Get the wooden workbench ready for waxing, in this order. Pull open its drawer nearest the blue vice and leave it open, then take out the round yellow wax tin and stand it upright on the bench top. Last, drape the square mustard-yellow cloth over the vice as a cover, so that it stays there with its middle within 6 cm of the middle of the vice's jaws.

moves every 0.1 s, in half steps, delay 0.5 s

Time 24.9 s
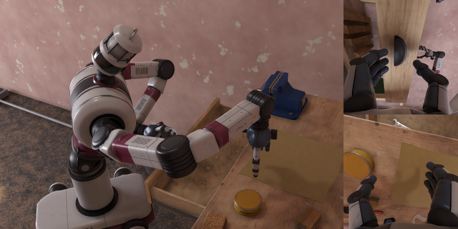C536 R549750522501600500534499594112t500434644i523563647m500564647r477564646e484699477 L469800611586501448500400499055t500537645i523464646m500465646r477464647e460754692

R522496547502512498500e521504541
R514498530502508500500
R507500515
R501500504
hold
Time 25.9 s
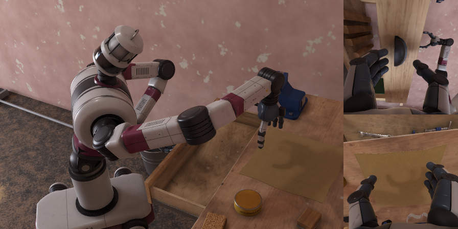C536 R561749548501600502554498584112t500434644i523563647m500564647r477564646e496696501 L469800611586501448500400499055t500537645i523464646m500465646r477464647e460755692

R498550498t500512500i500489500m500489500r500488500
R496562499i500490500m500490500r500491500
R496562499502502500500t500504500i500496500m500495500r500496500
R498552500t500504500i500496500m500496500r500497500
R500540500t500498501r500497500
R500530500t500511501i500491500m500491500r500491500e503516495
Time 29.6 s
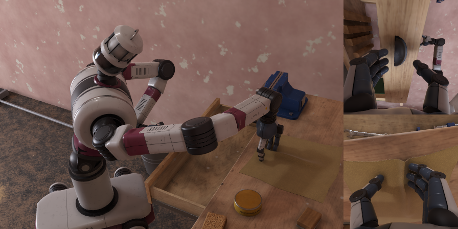C536 R560768548502600502555497583049t500452645i523524647m500519647r477521647e498704497 L469800611586500448500400499055t500537645i523464646m500465646r477464647e460755692

Ri500495500m500494500r500494500
Ri500495500m500494500r500495500
Ri500495500m500494500r500495500
Ri500495500m500494500r500494500
Ri500495500m500494500r500494500
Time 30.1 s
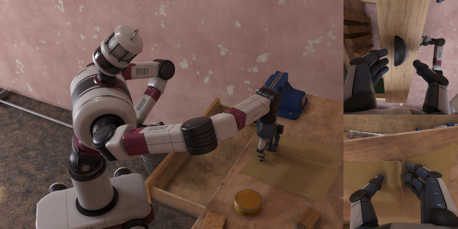C536 R560768548502600502555497583041t500452645i523518647m500511647r477513647e498704497 L469800611586500448500400499055t500537645i523464646m500465646r477464647e460755692

Ri500495500r500494500
Ri500495500r500495500
Ri500495500
Ri500495500
R500506498500500500500i500495500
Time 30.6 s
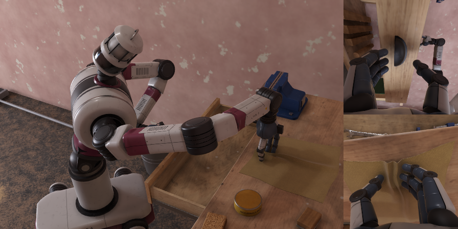C536 R560768548502600502555497583033t500452645i523510646m500503647r477505647e498704497 L469800611586500448500400499055t500537645i523464646m500465646r477464647e460755692

Ri500495500
Rt500513499i500496498m500495497r500494497
Rt500527497i500491495m500489494r500488494
Rt500537492i500486492m500484491r500483491
Rt500533491i500486493m500488493r500488493
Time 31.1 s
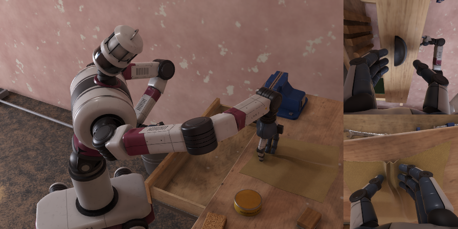C536 R560768548502600502555497584030t500452645i523503646m500500647r477501647e497704497 L469800611586501448500400499055t500537645i523464646m500465646r477464647e460755692

Rt500524492m500493496
Rt500522492i500495498r500497498
hold
hold
hold
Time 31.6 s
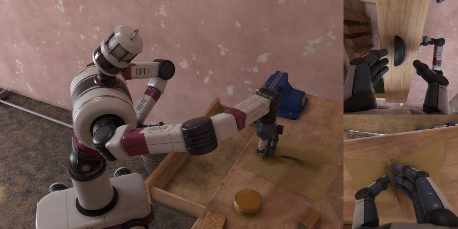C536 R560769548502600502555497583001t500474643i523490640m500492642r477488640e497704497 L469800611586501448500400499055t500537645i523464646m500465646r477464647e460755692

R502496500
R500486500500498498500
R500472500499496496500
R500458500499496494500t500520492
R501444506499496494500
R504434511500494490500
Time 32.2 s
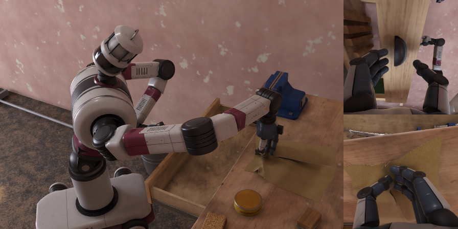C536 R560769548502600502555497583001t500476643i523488640m500494643r477488640e497704497 L469800611586500448500400499055t500537645i523464646m500465646r477464647e460755692

R509426523501492485500
R512420530503490483500e492472512
R519414541502490481500e492470520
R522412547503490477500e493468524
R521410553503488475500e494466530
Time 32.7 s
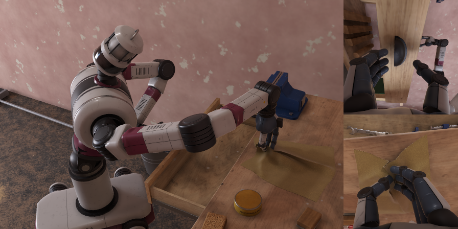C536 R561758549506600502552495585001t500476643i523488640m500495644r477488640e495697497 L469800611586500448500400499055t500537645i523464646m500465646r477464647e460755692

R523410552505488474500e494470530
R525412554505490474500
R523410552505490474500
R523414552505488474500
R528418556505488474500
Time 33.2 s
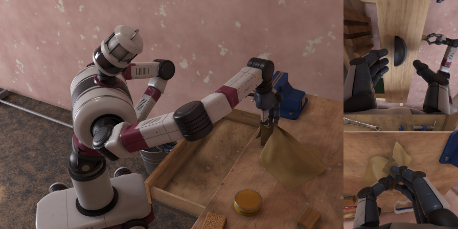C536 R565735559524597506542484589001t500477643i523488640m500495644r477488640e493689503 L469800611586500448500400499055t500537645i523464646m500465646r477464647e460754692

R531430563506488472500
R531438573508488470500e503490542
R535452579508486468500e507498542
R542464585510486467500e509506541
R543468589512486467500m500488493e510508547
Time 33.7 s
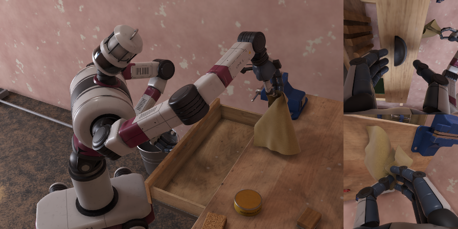C536 R572711574544589514527472592001t500477642i523488640m500496644r477488640e491681513 L469800611586500448500400499055t500537645i523464646m500465646r477464647e460754692

R541470592511486465500e512512551
R544474593509486465500
R545476591509486465500
R539476580510488469500
R532480567509490474500
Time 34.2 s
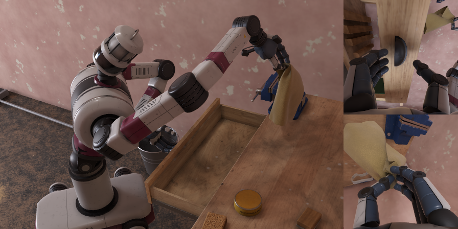C536 R581697595564572527507460592001t500477642i523488640m500496644r477488640e492680526 L469800611586501448500400499055t500537645i523464646m500465646r477464647e460755692

R524488548506492480500t500519492
R517492531505496487500
R509496512503498493500
R503500505
hold
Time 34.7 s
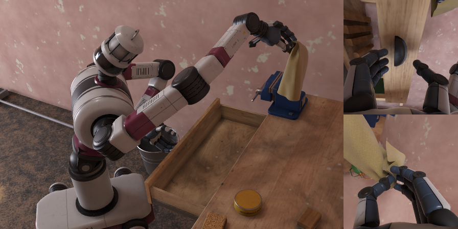C536 R592689618577549540484454587001t500478642i523488640m500496644r477488640e494685542 L469800611586501448500400499055t500537645i523464646m500465646r477464647e460755692

hold
hold
hold
hold
hold
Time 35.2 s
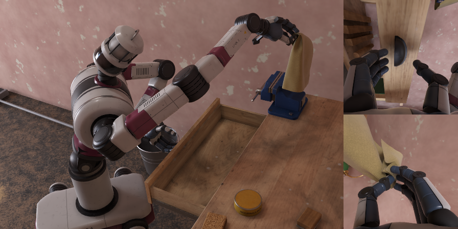C536 R595687624579542544478453586001t500478642i523488640m500497645r477488641e494687546 L469800611586501448500400499055t500537645i523464646m500465646r477464647e460755692

hold
hold
hold
hold
hold
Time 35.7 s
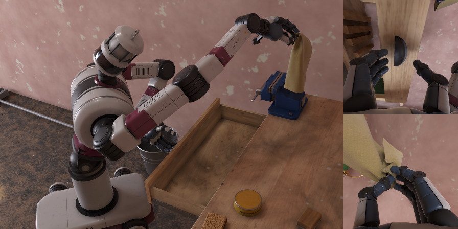C536 R595687624579542544478453585001t500478642i523488640m500497645r477488641e494687546 L469800611586501448500400499055t500537645i523464646m500465646r477464647e460755692

hold
hold
hold
hold
hold
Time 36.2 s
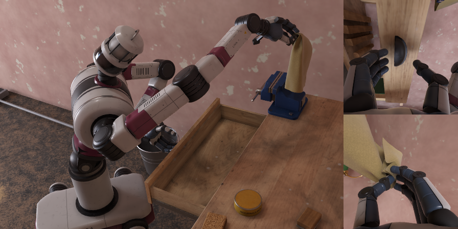C536 R595687624579542544478453585001t500478642i523488640m500497645r477488640e494687546 L469800611586501448500400499055t500537645i523464646m500465646r477464647e460755692

hold
hold
hold
hold
hold
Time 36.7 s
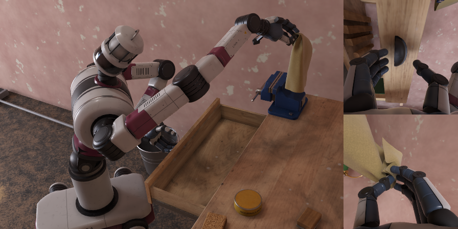C536 R595687624579542544478453585001t500478642i523488640m500497645r477488640e494687546 L469800611586501448500400499055t500537645i523464646m500465646r477464647e460755692

R495508503498500502500
R485516507497500507500
R476530513495498513500
R468542521494498520500
R459556527491498526500
R451564531490496529500
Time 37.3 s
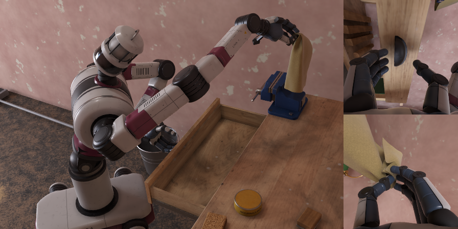C536 R595688624579543544478453586001t500478642i523488640m500497645r477488640e494687546 L469800611586501448500400499055t500537645i523464646m500465646r477464647e460755692

R449566531490496529500e503514524
R453564528490498529500e501520526
R458562525491498526500
R464562524490498522500
R469558519491498518500
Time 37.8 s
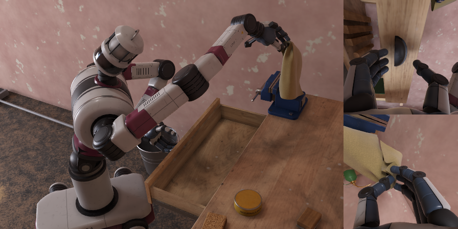C536 R585701630569560542485456588001t500478642i523488640m500497645r477488640e494687548 L469800611586501448500400499055t500537645i523464646m500465646r477464647e460755692

R469556517493498516500
R471554516493500516500
R473554516493500514500
R475548515495498513500
R480540512494498511500
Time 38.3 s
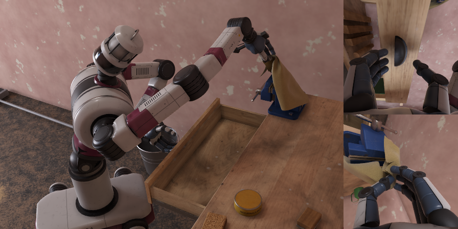C536 R574718636553576537492461592001t500478642i523488640m500497644r477488640e494692554 L469800611586501448500400499055t500537645i523464646m500465646r477464647e460755692

R485530507496500509500
R489520506
R496510503498500502500
hold
hold
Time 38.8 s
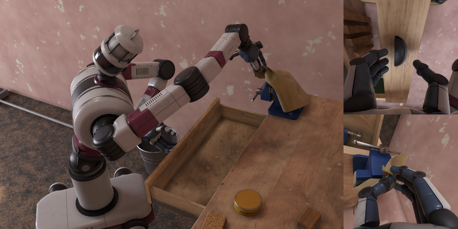C536 R567731640543584533496466594001t500478642i523488640m500497644r477488640e494695558 L469800611586501448500400499055t500537645i523464646m500465646r477464647e460755692

hold
hold
hold
hold
hold
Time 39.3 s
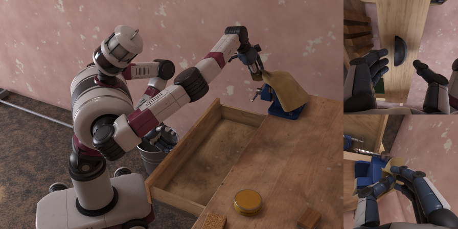C536 R565734641541586531496467594001t500478642i523488640m500497644r477488640e494697560 L469800611586501448500400499055t500537645i523464646m500465646r477464647e460755692

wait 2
Rt500516493i500501500m500491495r500500499
Rt500503498i500520506m500511501r500519505
Rt500485502i500542508m500529503r500541507
Rt500476503i500545506m500543502r500551505
hold
Ri500522499m500523499r500523499
Ri500513499m500511499
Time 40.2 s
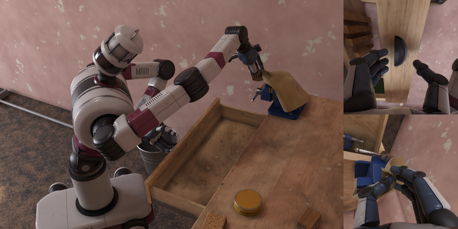C536 R565734641541586531496467594001t500478642i523489640m500497644r477489641e494696559 L469800611586501448500400499055t500537645i523464646m500465646r477464647e460755692

hold
Rr500501500
hold
R498496498
R495490497
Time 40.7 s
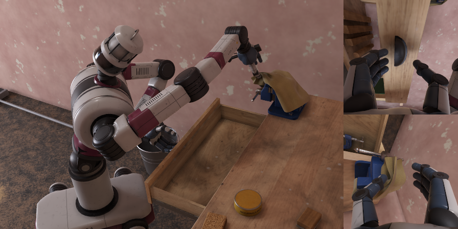C536 R565734641541586531496467594065t500457645i523538647m500540647r477541647e494696559 L469800611586501448500400499055t500537645i523464646m500465646r477464647e460755692

R495480495
R493470493e499492494
R488458492
R483448489
R481438486
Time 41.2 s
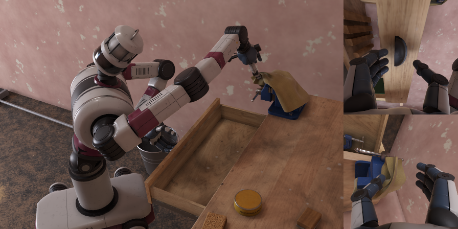C536 R565733640541586531496467594070t500456645i523543647m500543646r477543646e494696559 L469800611586501448500400499055t500537645i523464646m500465646r477464647e460755692

R478432484
R476428481
R471424479
R469424478
R471432479e483472487
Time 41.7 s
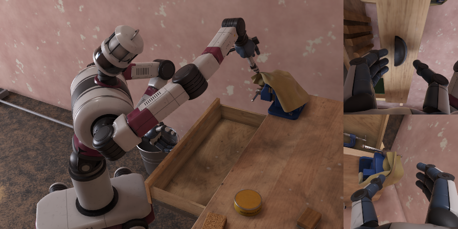C536 R561721638541585531496467594070t500455645i523543647m500543646r477543646e492690557 L469800611586500448500400499055t500537645i523464646m500465646r477464647e460755692

R478448482e490480490
R485464487
R491478494
hold
hold
